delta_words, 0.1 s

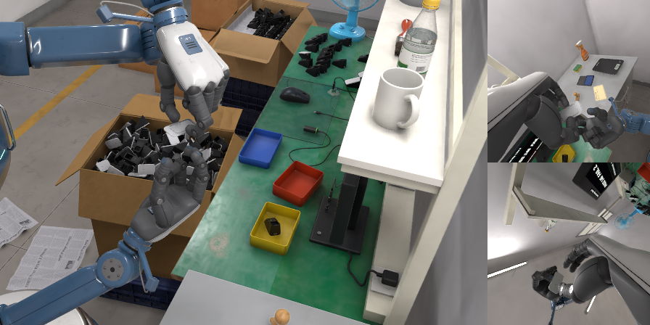R -102 645 772, 8 -99 9, 75 12 65, 39, tips 21 36 177, 33 97 178, 9 97 178, -14 57 94, -31 56 85. L -92 573 786, -6 100 -7, -67 1 74, 16, tips 23 -39 154, 24 -91 157, 9 -63 92, -14 -60 81, -31 -59 74. Camera 1091, 3 64 77, 100 -4 0

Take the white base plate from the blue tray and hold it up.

R right 0 tipaway 0 close 1t500500500i500500500m500500500r500500500l501500500 L left 2 down 22 near 2 tipnear 1 cw 1 close 15t500496498i501504498m500500500r500500500l501500501
